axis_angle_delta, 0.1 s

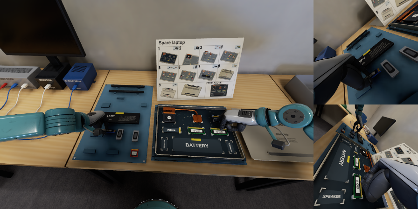R 459 -263 48, 7 12 -99, 50 86 14, 0, tips 21 44 81, 17 48 124, 6 43 75. L 439 243 24, -10 -9 -99, -100 0 10, 2, tips 16 -35 124, 16 -61 125, 6 -44 64. Base. Camera 179 3 529, 63 3 -77, 4 -100 0

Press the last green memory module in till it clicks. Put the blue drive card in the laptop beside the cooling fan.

right position: 0.0 0.0 0.0; thumb: 0.0 0.0 0.0; index: 0.0 0.0 0.0; middle: 0.0 0.0 0.0
left position: 0.0 0.0 0.8; rotation: -0.33 0.93 0.14 0.1; gripper: 0.0; thumb: 0.0 -0.8 -0.2; index: 0.1 0.9 -0.3; middle: 0.0 0.0 -0.1
base: 0.0 0.0 0.0
